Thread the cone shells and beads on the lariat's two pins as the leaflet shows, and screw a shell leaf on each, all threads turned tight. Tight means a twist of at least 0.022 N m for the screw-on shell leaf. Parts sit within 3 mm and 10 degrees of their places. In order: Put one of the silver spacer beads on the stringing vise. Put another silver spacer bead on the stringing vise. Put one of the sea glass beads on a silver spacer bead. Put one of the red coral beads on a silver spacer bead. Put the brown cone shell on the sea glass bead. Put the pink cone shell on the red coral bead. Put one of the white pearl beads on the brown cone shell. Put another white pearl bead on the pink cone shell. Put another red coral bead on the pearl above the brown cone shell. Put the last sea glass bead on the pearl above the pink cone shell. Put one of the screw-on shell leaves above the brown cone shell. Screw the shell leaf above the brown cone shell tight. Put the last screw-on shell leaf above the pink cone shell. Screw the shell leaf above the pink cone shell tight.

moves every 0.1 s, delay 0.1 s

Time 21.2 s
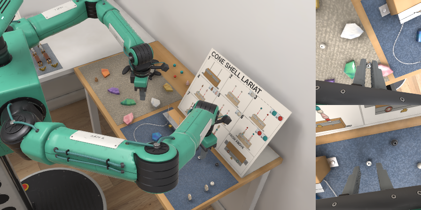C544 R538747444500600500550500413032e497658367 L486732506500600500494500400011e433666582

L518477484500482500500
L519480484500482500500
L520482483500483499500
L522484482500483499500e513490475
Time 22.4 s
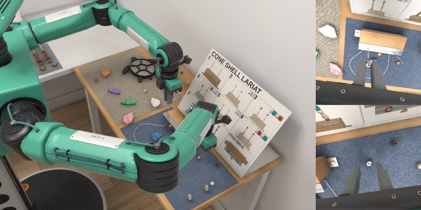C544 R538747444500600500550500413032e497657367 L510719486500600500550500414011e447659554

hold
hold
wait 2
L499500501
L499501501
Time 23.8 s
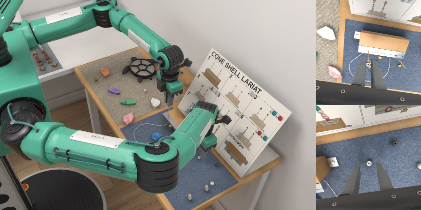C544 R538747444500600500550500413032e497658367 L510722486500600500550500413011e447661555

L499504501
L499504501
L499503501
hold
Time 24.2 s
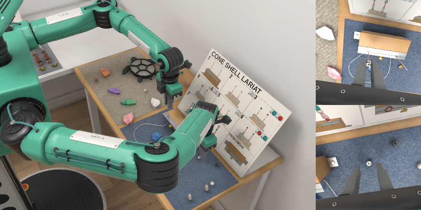C544 R538747444500600500550500413032e497658367 L510724486500600500550500413011e448662555

hold
hold
L499503501
L499507501
L499514501
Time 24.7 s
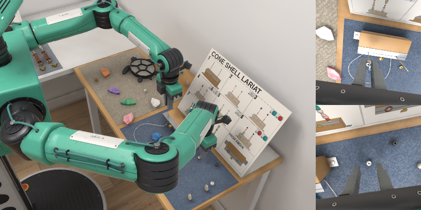C544 R538747444500600500550500413032e497658367 L510726486500600500550500413011e448663555

L499519501
L499522501
L499522501
L499519501
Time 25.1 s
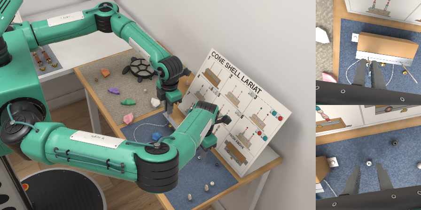C544 R538747444500600500550500413032e497658367 L510735486500600500550500413011e448667555

L499515501
L499511500
L499507501
hold
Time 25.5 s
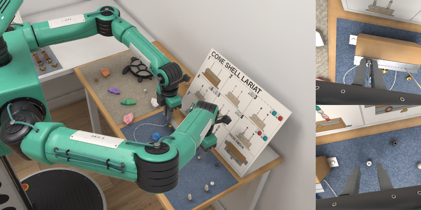C544 R538747444500600500550500413032e497658367 L510740486500600500550500414011e449671555

L499503501
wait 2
R500500500
R500502500
R500503500
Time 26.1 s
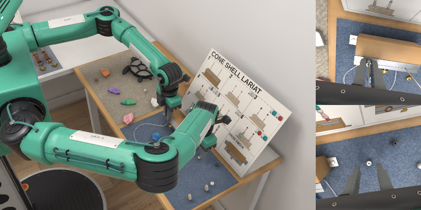C544 R538747444500600500550500413032e497658367 L510740486500600500550500413011e449671555

R500504500
R499504500
R499504500
R499505500
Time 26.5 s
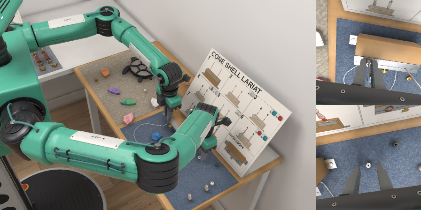C544 R538749444500600500550500413032e497659368 L510740486500600500550500413011e449671554

R499505501
R499504501
R500504500
R500504500
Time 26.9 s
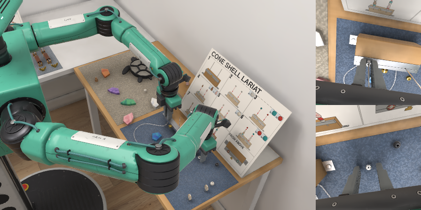C544 R538752444500600500550500413032e498660368 L510740486500600500550500413011e449671554

R499504501
R499504501
R499505500
R499499500 L499499501
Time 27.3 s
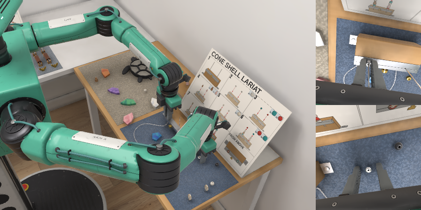C544 R538754444500600500550500413032e498661368 L510740486500600500550500413011e449671554

hold
hold
hold
hold
hold
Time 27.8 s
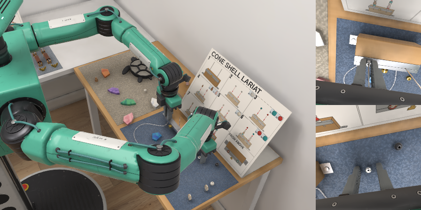C544 R538754444500600500550500413032e498661368 L510740486500600500550500413011e449671555

R499499500500500500468 L499499500500500500521
hold
hold
hold
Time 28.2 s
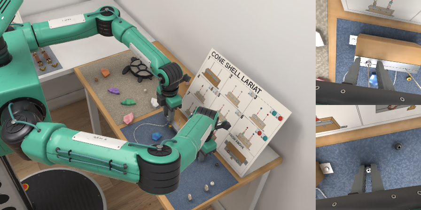C544 R538754444500600500550500413011e498661368 L511740487499600500550500413032e449671554

hold
R498495500 L499495501
R498489501 L499489501
R498478502 L498478500
R496466504 L498467500
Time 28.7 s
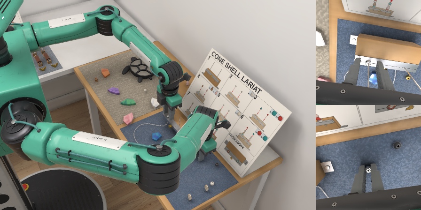C544 R538752443500600500550500413011e498660368 L511738487499600500550500413032e449670555

R492458508 L499463504
R489455512e497480504 L499466509
R485456518 L501477523
R481458524 L503490539
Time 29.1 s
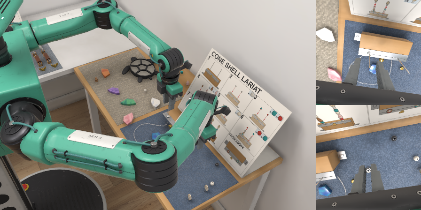C544 R536735447500600500550500413011e496653367 L511724488500600500550500413032e447663556

R479465528 L504498548
R478472529 L504501550
R478481527e503487520 L504502550
R479488524e503489520 L504504550
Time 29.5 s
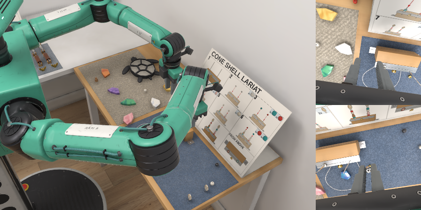C544 R527720458500600500550500413011e496646372 L513722508499600499550500413032e442662567

R483495520 L504505550
R487503516500499500500 L504506550
R492507509 L504507550
R496506504 L504508550
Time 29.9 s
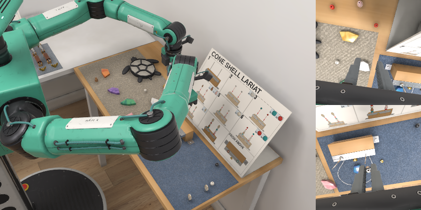C544 R520718467500600499551500414011e497642379 L515724530499600499550500413032e436664578

R498503501 L504508549
L504509549
L504511549
L504512548
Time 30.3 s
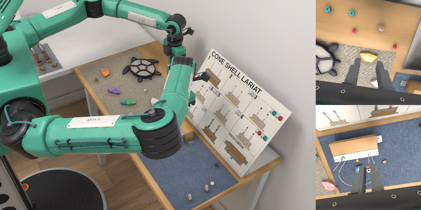C544 R520720468500600500551500414011e498643380 L518729552499600499550500413032e431668585

L504514548
L504517547
L503519543501499499500
L503522538
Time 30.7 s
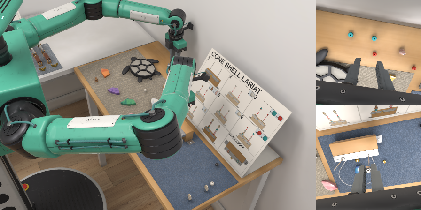C544 R520720469500600500551500414011e497643380 L520735574499600499550500413032e429672587

L502522528
L501522518
L500517509
L499512503
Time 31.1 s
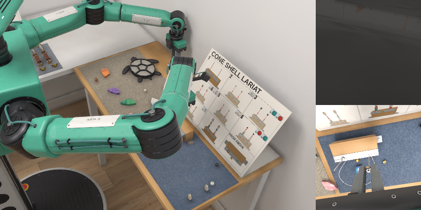C544 R520720469500600500551500414011e497643380 L522746587500600500551500414032e429678587

L499506500
hold
hold
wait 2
R499500500
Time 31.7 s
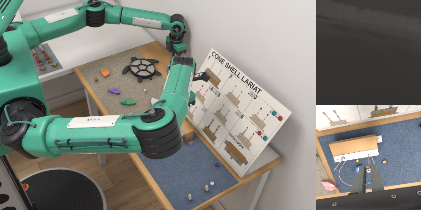C544 R520720468500600500551500414011e498643380 L522749588500600500551500414032e429680587

R500502499
R500504499
R500505499
R499504500
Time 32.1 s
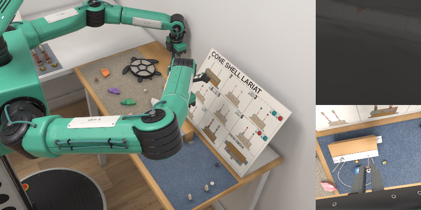C544 R520721468500600500551500414011e498644380 L522749587500600500551500414032e429680587

R499503500
R499503500
R499503500
R499503500
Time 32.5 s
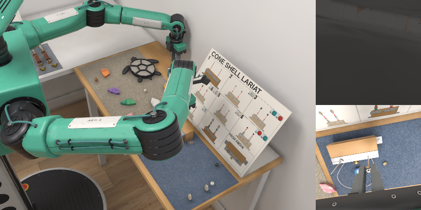C544 R520723468500600500551500414011e498645380 L522749587500600500551500414032e429680587

R499503500
R499502499
R499501499
hold
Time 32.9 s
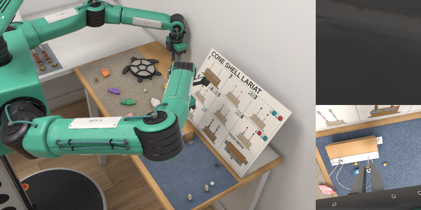C544 R520725468500600500551500414011e498646380 L522749587500600500551500414032e429680587

hold
R499502500
R499507500
R499513500
R499519500e504508506
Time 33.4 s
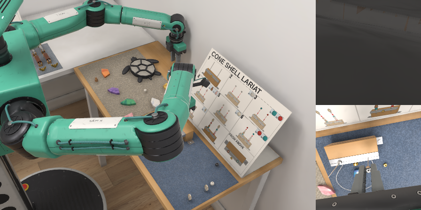C544 R520727468500600499551500414011e499646381 L522749587500600500551500414032e429680587

R499522500e504508506
R499522500e504509506
R499519500
R499515500
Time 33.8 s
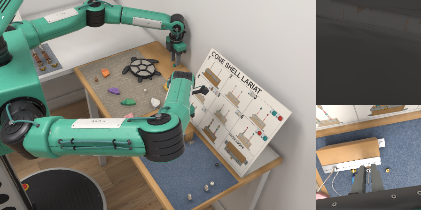C544 R520736468500600499551500414011e500650382 L522749587500600500551500414032e429680587

R499510500
R499506500
hold
hold
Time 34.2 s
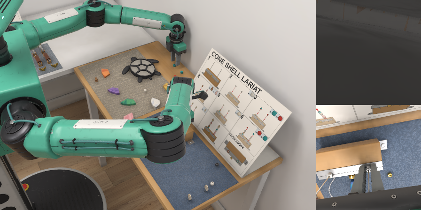C544 R520741468500600500551500414011e501652383 L522749587500600500551500414032e429680587

hold
L498501499
L497503499
L497504499
L498504499
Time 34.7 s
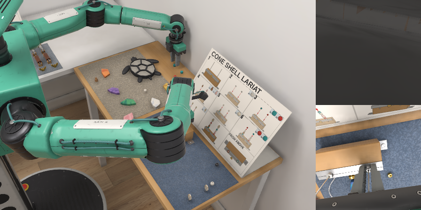C544 R520741468500600500551500414011e501652383 L521750587500600500551500414032e429681587

L498504500
L498504500
L499504500
L499504499
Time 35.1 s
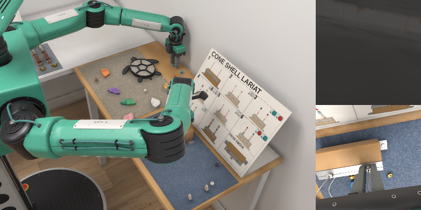C544 R520741468500600500551500414011e501652383 L521752587500600500551500414032e429682587

L499504499
L499504500
L499504500
R499499500 L499499500
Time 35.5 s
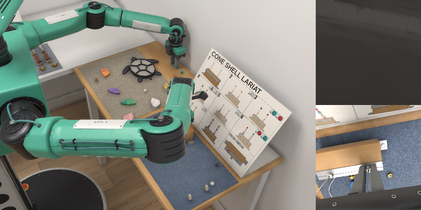C544 R520741468500600500551500414011e501652383 L521754587500600500551500414032e429683587

hold
hold
hold
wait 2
R499499500500500500521 L499499500500500500468
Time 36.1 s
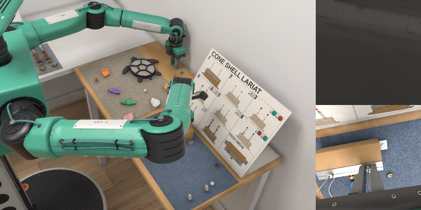C544 R520741468500600500551500414011e501652383 L521754587500600500551500414032e429683587

hold
hold
hold
hold
R499494500 L499494499
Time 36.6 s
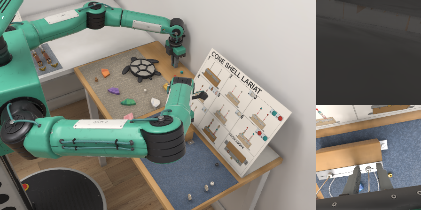C544 R520741468500600500551500414032e501652383 L521754587500600500551500414012e429683586

R499487500 L498486498
R499482499501505499500 L497475493
R499479499501510498500 L497467486
R499480500501514498500 L496465477
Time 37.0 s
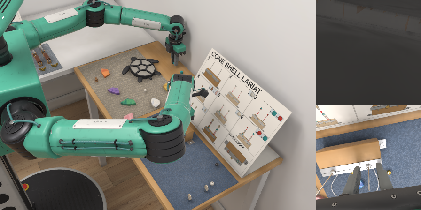C544 R520737468500600500548500412032e500650382 L521749586500600500551500414012e428680588

R500483501501517497500 L495469470
R500485500501518497500 L496473465
R500485500501518497500e497489502 L495476462
R500485499500518497500e497488504 L495479460
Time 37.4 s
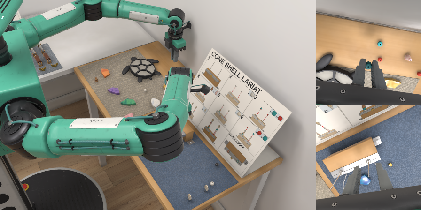C544 R520729468504600501525500403032e499646381 L520735574500600500551500414012e428673588

R500485499500518497487e497489503 L494482460
R502488496500518497500 L494484459
R505490492500518497500 L495486458
R507494490500518497500 L495487457
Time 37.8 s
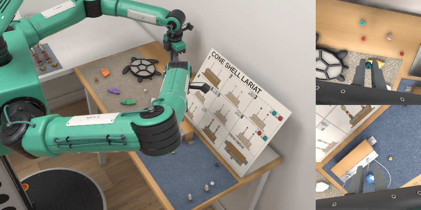C544 R521723468509600499497499400019e497641381 L518727556500600500551500414012e430668586

R508498489500518497500 L494488457
R508501488499518497500 L494489457
R508502487499518497500 L494490457
R508502488499518496500e499497502 L494491457
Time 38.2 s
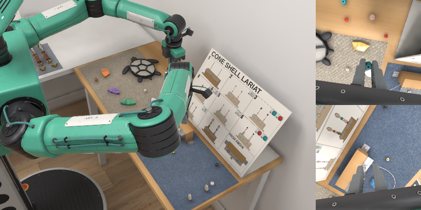C544 R525723463513599495469500405019e496640379 L516722536500600500551500414012e434665580

R508502488498518497500 L495491457
R507503489498518497500e503507501 L494493457e513494479
R507504489499519497500e505513498 L494494457
R508505488498518497500e504509500 L494495456499501500500
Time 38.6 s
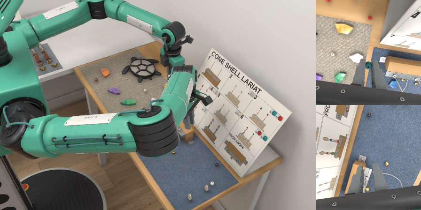C544 R529724457515598489444499417019e496640378 L514718517500600500551500414012e439662572

R507504488498518498500 L494496456
R506504489498518498500 L494499459
R506505489497518498500 L495500463
R507507488497514498500e504510502 L496502470
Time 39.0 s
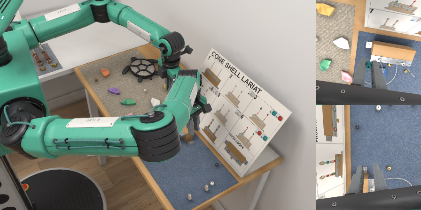C544 R533727452514597482423500436019e497642378 L512717498500600500550500413012e444661562

R508509489498510498500e505517498 L496504474
R507508492498506499500 L496505482
R504506495498503500500 L497506492
R500503499 L498504498
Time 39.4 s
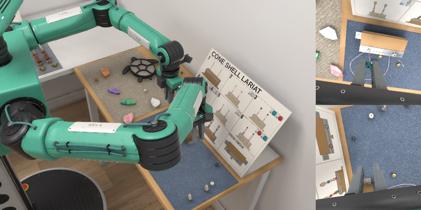C544 R536731446513597479414500449019e497648375 L511719487500600499551499414012e447662556

L498501501
hold
hold
R501499495
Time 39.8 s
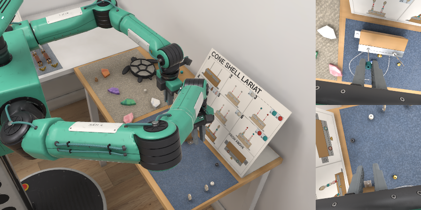C544 R537732446513597478414500449019e498648376 L510720486500600499550499414012e448662555

R504499489
R508499480
R511498472
R511498472
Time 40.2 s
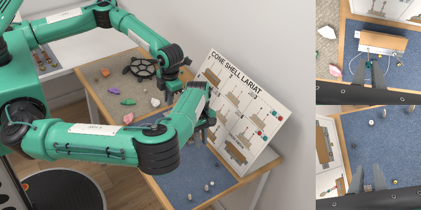C544 R539732441513597478414499450019e497649372 L510720486500600500550500413012e448662555

R510499477
R507499485
R503499491
R500498496
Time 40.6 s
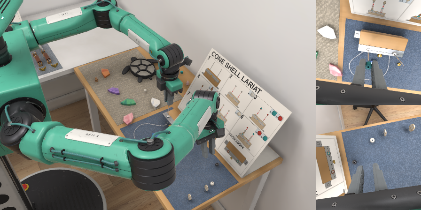C544 R544732430512597478414499450019e494651365 L510720486500600500550500413012e448662555

R499498499e501504500
Re502505501
hold
hold
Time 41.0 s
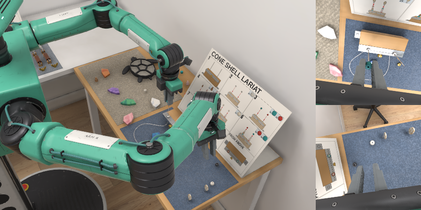C544 R544732429513597477414500450019e494652363 L510720486500600500550500414012e448662555

hold
L499500500
L499502500
L499502501
L499502501
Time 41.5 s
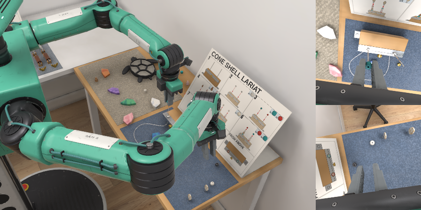C544 R544732429513597477414500450019e494652363 L510721486500600500550500413012e448663555

L499503501
L499503500
L498503500
L498503500
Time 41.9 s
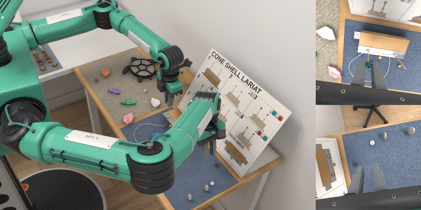C544 R544732429513597477414500450019e494652363 L511723486500600500550500413012e448663555

L499502501
L499502500
L498501500
L498500500
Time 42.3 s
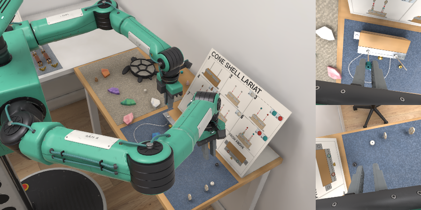C544 R544732429513597477414500450019e494652363 L511724486500600500550500413012e448664555

hold
hold
L498504500
L499509500
